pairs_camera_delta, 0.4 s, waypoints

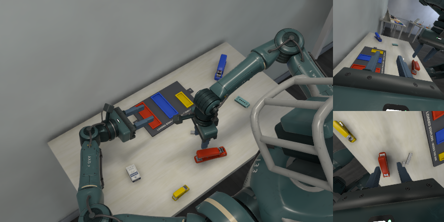R 117 93 1182, 0 58 82, -34 -77 54, 46. L -72 10 1189, 81 -36 47, 58 65 -49, 48. Base. Camera 1124, -1 -58 -81

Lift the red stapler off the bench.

R: position x=+18 y=+24 z=+0 rotation rx=+0.2 ry=+2.2 rz=+3.2 grip=+10 | L: position x=+0 y=+0 z=+0 | base forward=+0 left=+0 turn_left=+0.0
